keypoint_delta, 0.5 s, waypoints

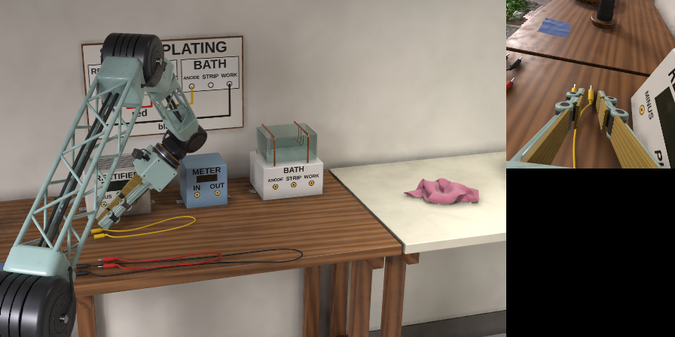R -423 908 1989, -69 68 -24, -32 0 95, 26. Base. Camera 948, 0 35 93, 100 0 0

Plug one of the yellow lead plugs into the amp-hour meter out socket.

R486513494490500526507500477 B500500500
